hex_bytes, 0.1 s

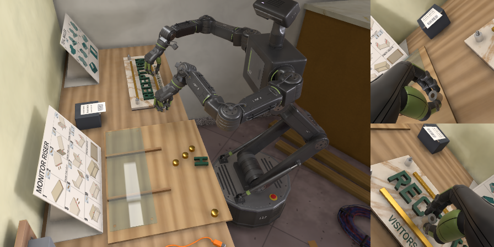R -159 891 1472, 0 100 0, -85 0 -53, 12, tips 15 33 124, 24 59 125, 6 61 125, -10 43 56, -22 42 51. L -88 887 1152, 0 100 0, 98 0 22, 11, tips 14 -33 124, 24 -58 125, 6 -59 125, -10 -43 55, -22 -42 50. Base. Camera 984, 1 65 76, 100 -1 0

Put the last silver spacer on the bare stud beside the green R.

800800800800800800FFF800800800800800800800800800800800800800800800800800800800800800FFF8008008008008008008008008008008008008008008008016D7802
